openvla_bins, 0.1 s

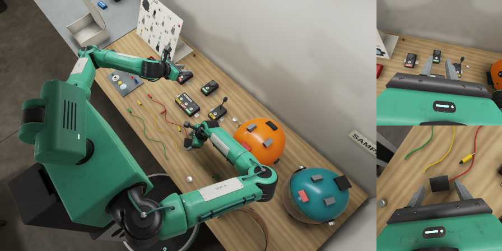R 7 86 1276, -44 35 83, 12 -89 44, 78. L -17 -268 1159, 67 -16 72, 62 66 -42, 33. Base. Camera 1205, -12 -45 -89

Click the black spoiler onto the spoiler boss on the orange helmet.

127 130 132 128 128 128 181 128 128 128 128 128 128 76 128 128 128
